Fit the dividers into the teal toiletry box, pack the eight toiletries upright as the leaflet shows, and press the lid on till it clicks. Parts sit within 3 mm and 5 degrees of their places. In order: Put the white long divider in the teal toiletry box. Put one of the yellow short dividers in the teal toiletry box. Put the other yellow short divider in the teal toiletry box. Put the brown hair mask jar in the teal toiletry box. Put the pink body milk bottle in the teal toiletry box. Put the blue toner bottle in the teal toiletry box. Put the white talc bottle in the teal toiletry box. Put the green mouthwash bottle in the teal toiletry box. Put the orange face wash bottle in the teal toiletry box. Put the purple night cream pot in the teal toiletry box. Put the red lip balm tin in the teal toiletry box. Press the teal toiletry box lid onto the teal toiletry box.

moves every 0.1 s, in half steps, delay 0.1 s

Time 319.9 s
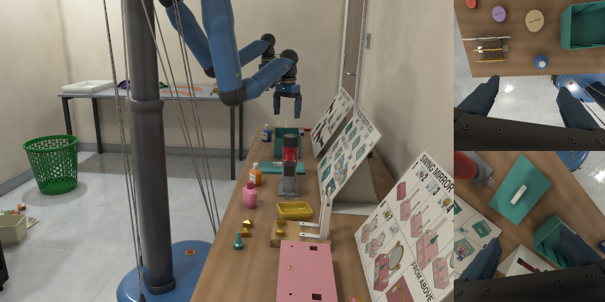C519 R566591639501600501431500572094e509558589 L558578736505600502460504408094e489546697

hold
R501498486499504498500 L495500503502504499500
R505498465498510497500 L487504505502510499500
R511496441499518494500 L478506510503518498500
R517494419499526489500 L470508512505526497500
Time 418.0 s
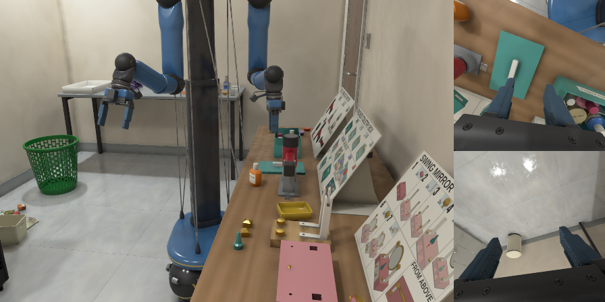C519 R403585576481590461592502461094e446560667 L552607636501600491495509599048e542560719

L462496404499484503500
L462498404502484503500
L463498406502484503500
L463498406504484503500
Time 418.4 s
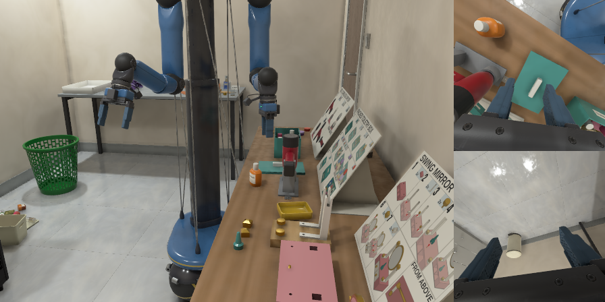C519 R403585576481590461592502461094e446560667 L543607615501600492482508598048e542558699

L462500409505484502500
L463504410507484501500
L467516417507486501500
L472526431505490502500
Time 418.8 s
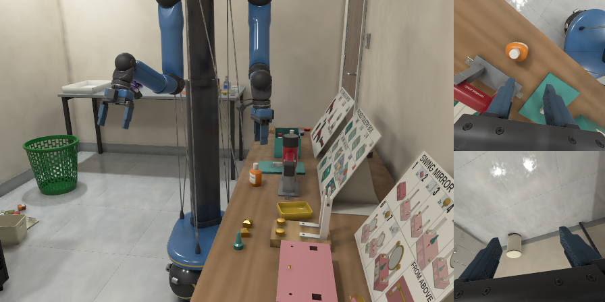C519 R402585576481590461592502461094e446560667 L534608592501600497469503595048e539548670

L484534459503494501500
L494534485
L499522498498498501500
L501508502
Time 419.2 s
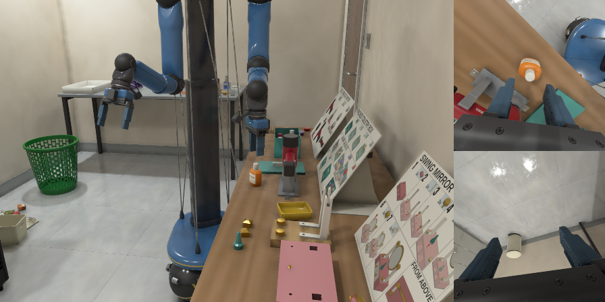C519 R402585576481590461592502461094e446560667 L531614584501600500465500594048e538543663

hold
hold
L497514499500506500500
L496528500500512500500
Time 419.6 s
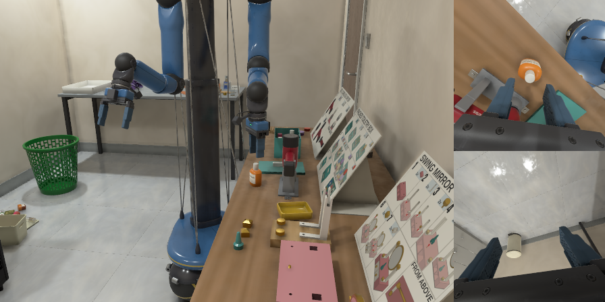C519 R403585576481590461592502461094e446560667 L531616584500600499465501594048e538543663

L496536500500512500500
L498540501
L500534500500502500500
L500526500
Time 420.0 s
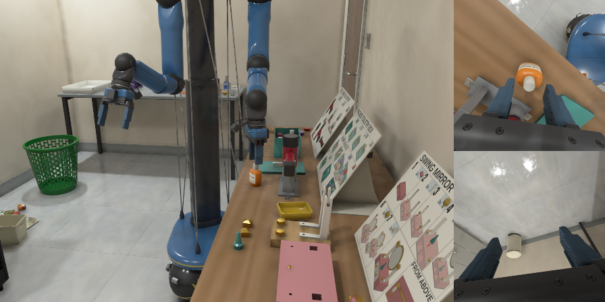C519 R402585576481590461592502461094e446560667 L530624584500600500471500596048e537541660

L500512500
hold
hold
L500500500500500500460
